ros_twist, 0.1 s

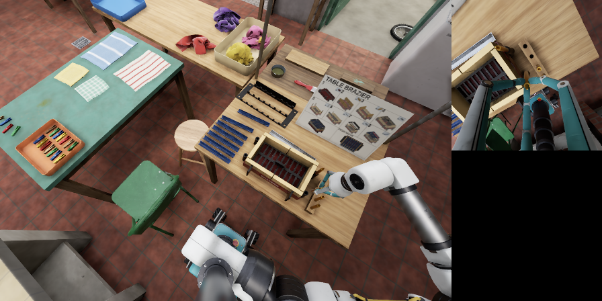R 468 -223 172, 11 3 -99, -91 -39 -11, 8, tips 0 -10 198, 9 5 199, -9 5 199. Base. Camera 104 23 969, 34 22 -91, 53 -85 -1

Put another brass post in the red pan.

twist: {linear: {x: -0.025, y: 0.026, z: -0.031}, angular: {x: -0.03, y: -0.09, z: 0.04}}
gripper: {position: 0.006}
thumb: {thumb_x: 0.000, thumb_y: 0.000, thumb_z: 0.000}
index: {index_x: 0.000, index_y: 0.000, index_z: 0.000}
middle: {middle_x: 0.000, middle_y: 0.000, middle_z: 0.000}
cmd_vel: {linear: {x: 0.000, y: 0.000}, angular: {z: 0.00}}
